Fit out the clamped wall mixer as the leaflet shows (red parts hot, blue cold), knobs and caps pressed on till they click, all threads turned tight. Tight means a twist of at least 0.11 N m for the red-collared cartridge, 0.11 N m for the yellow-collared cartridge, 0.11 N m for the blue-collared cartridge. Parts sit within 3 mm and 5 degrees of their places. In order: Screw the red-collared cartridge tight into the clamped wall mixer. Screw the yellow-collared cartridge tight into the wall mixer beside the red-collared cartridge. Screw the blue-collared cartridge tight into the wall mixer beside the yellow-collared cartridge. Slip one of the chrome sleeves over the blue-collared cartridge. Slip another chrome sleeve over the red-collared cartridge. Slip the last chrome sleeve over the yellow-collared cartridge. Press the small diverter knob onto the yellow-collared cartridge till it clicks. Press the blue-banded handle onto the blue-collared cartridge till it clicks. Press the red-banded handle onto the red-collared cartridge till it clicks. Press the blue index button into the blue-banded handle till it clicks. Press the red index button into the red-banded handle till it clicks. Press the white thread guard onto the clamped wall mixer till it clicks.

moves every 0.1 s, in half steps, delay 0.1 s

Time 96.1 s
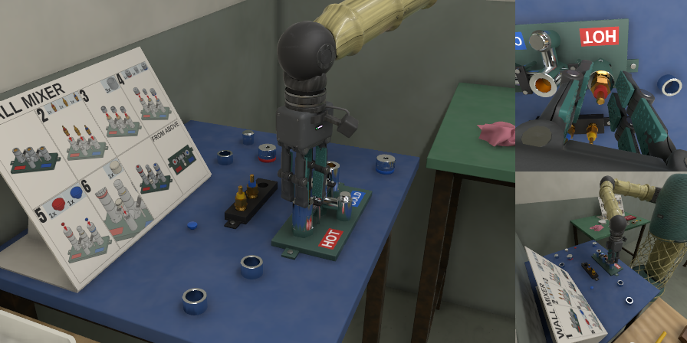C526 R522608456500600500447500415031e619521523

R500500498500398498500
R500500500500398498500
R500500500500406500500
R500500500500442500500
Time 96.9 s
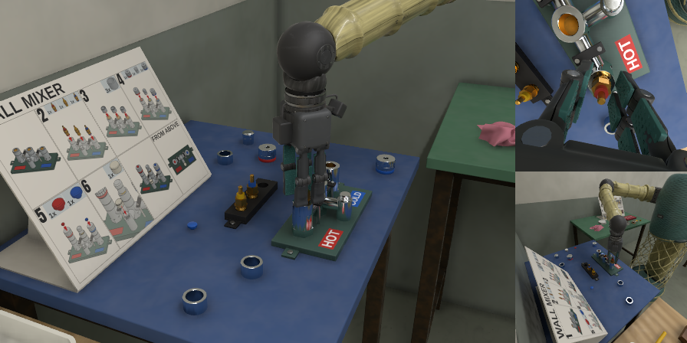C526 R522608456500600500538500407031e619524524

R500500500500502500500
R500500498500512500500
R500500500500546500500
R500500500500582500500
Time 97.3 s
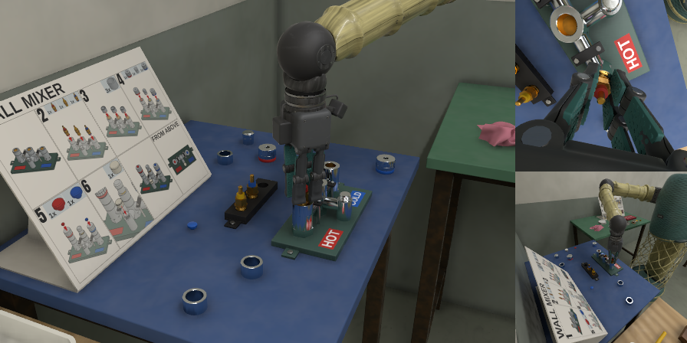C526 R522608456500600500529500404016e619524523

R500500500502598500500
R500500500502600500500
R500500500502600500500
R500500500502600500500
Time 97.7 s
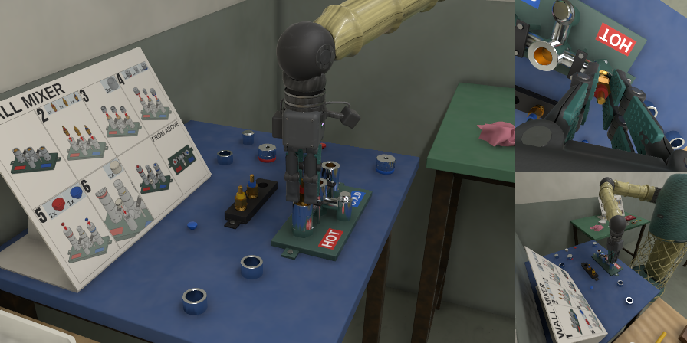C526 R522608456501600500457500410016e619520522

R500500500502600500500
R500500500502600500500
R500500500502600500500
R500500500502602500500
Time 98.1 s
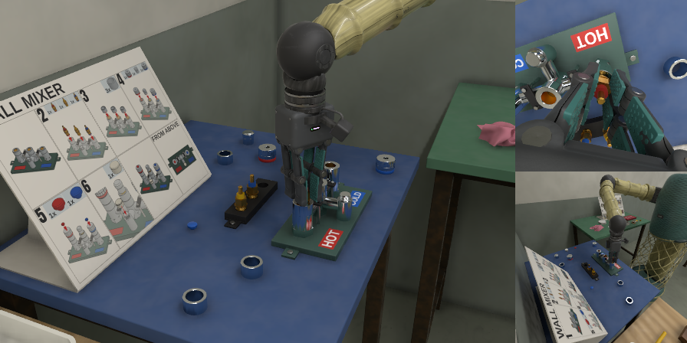C526 R522608456500600499407500464016e618517521

R500500500502602500500
R500500500502600500500
R500500500504600499500
R500500500502600498500
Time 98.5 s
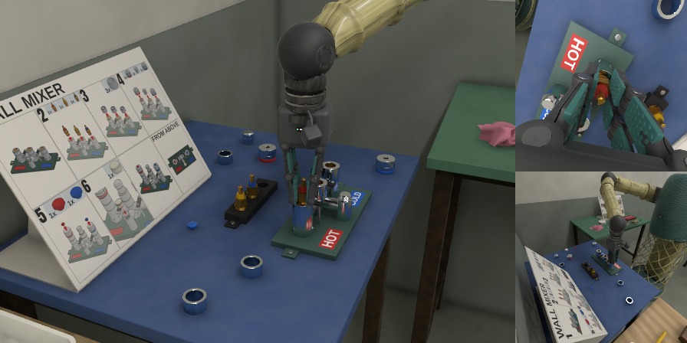C526 R522608456500600499408500540016e618512519

R500500500502600500500
R500500500502600500500
R500500500502602500500
R500500500502604500500
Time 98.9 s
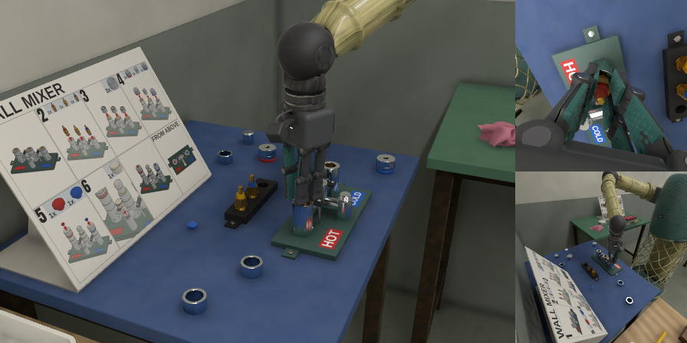C526 R522608456500600499462501593016e617507516

R500500500502604500500
R500500500502604498500
R500500500502604498500
R500500500504606499500
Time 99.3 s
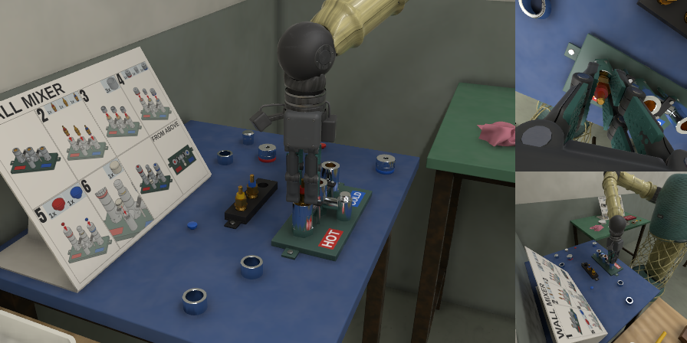C526 R522608456500600499540501592016e617500512

R500500500502606498500
R500500500502606498500
R500500500504606499500
R500498500502604498500
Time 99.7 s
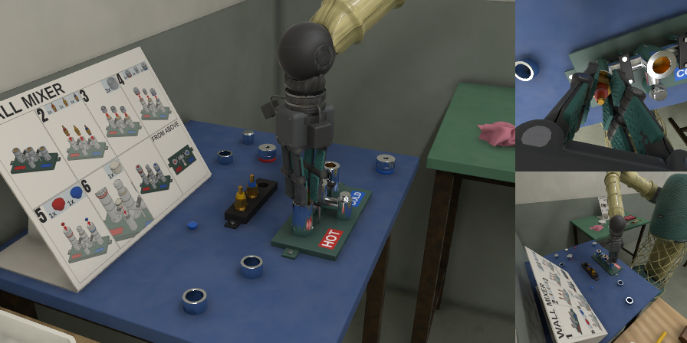C526 R522608456500600499594500533016e616493506

R500498500502604498500
R500498500502606498500e493456452
R500498500502596500500
R500498500502570498500
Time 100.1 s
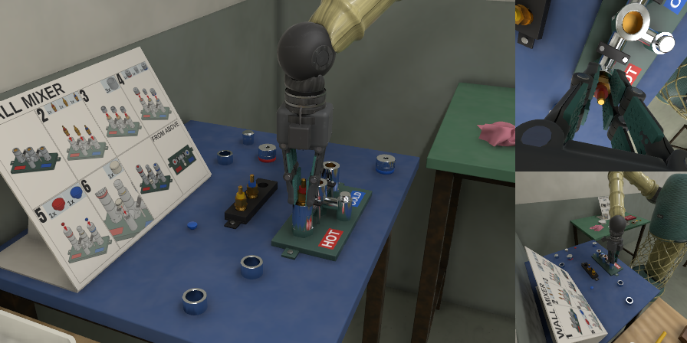C526 R522608456500600499590500456016e615484498

R500498500502546498500
R500498500502536500500
R500498500502534500500
R500498500502534498500
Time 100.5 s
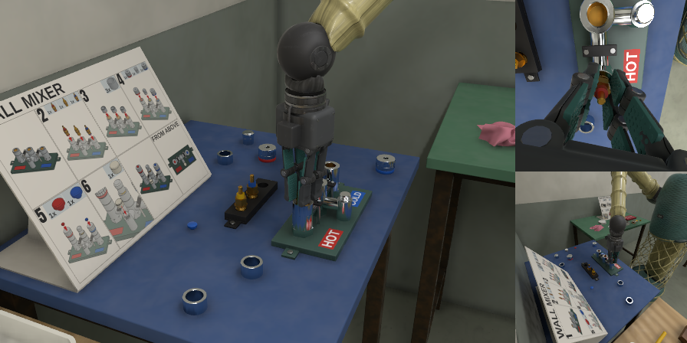C526 R522608456500600499568500427016e614481493

R500498500502530500500
R500498500502516500500
hold
hold
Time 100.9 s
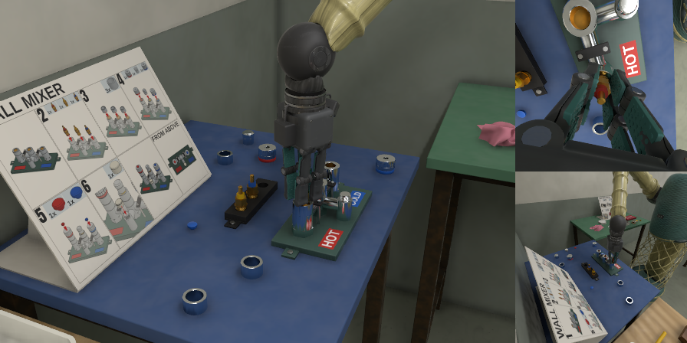C526 R522609456500600500554500416016e614480491

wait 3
R500496500
hold
hold
R500496500500500500515
R500496500500492500500
R500498500502452500500
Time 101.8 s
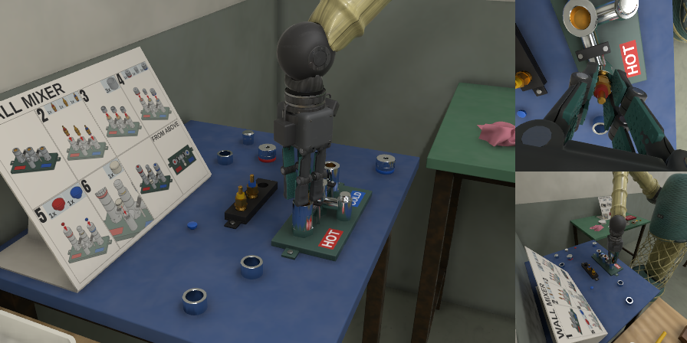C526 R522608456500600499557499418032e614480492

R502502500500412500500
R502502502500398498500
R502502500500394498500
R500500498500392500500
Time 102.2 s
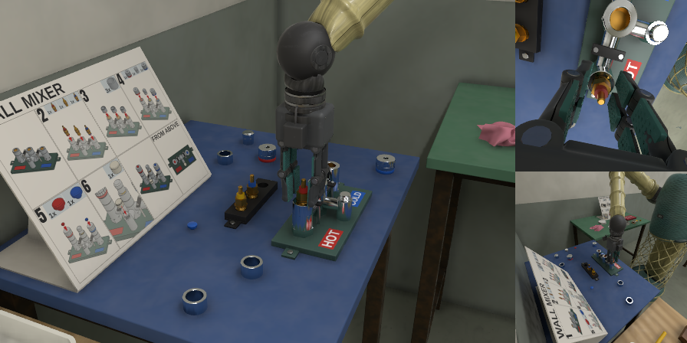C526 R522608457501600500597499477031e615487501

R500500498498394500500
R500500500498394500500
R500500502498394500500
R500502498500394500500
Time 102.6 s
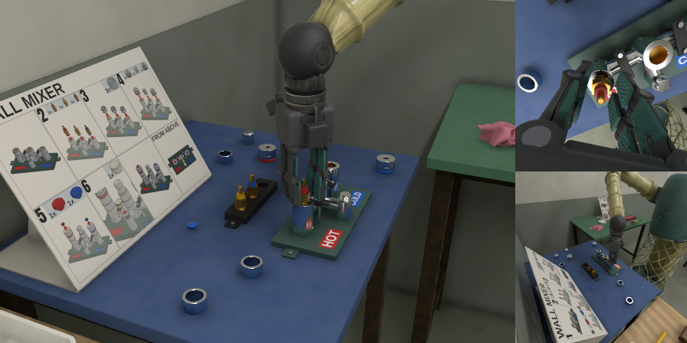C526 R522608456500600500583500555031e616496510

R500500498500394500500
R500500500500394500500
R500500500498396500500
R500500500498398498500
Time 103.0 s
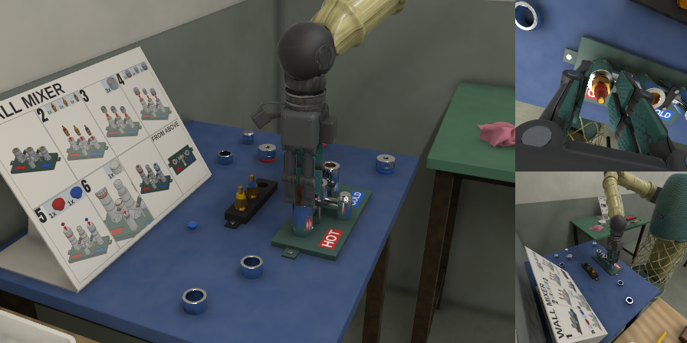C526 R522608456500600500517500599031e617504515

R500500500500400500500e502522513
R500500498500398500500
R500500498500398500500
R500502500498400500500
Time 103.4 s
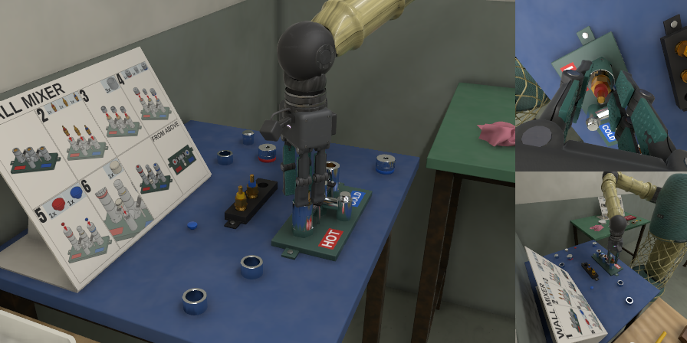C526 R522608456500600500443500582031e618509518

R500500500498400498500
R500500500500398500500
R500500498500398500500
R500500498500398500500
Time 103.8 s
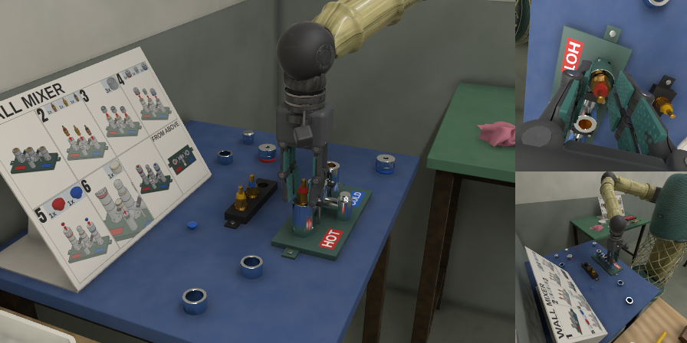C526 R522608456500600500402500518031e618515520

R500500500500398500500
R500500500500398498500
R500500500500398498500
R500500498498398500500
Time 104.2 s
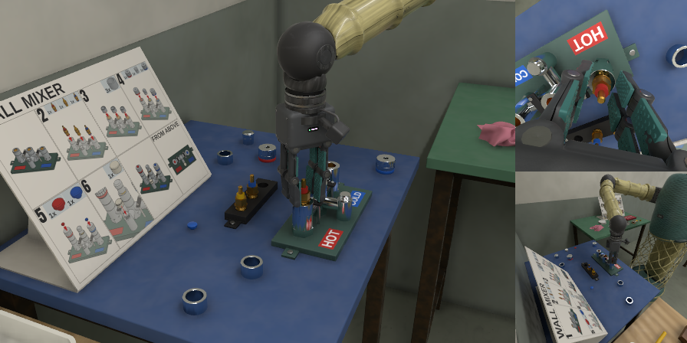C526 R522608456500600501417501444031e618519522

R500500500498398500500
R500500500500398500500
R500500498500400500500
R500500498500408498500
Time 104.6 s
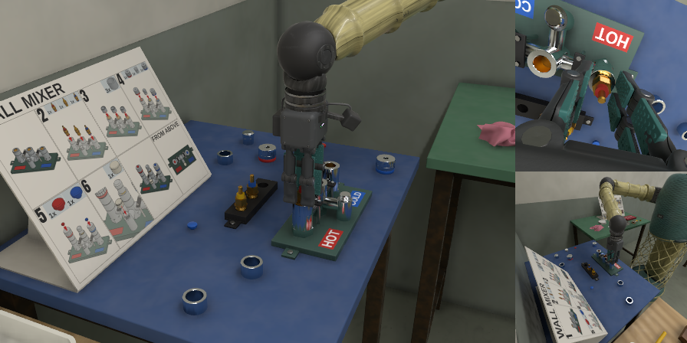C526 R522608456500600500481500402031e619522523

R500500500500446498500
R500500500500484500500
hold
R500498498500500500500
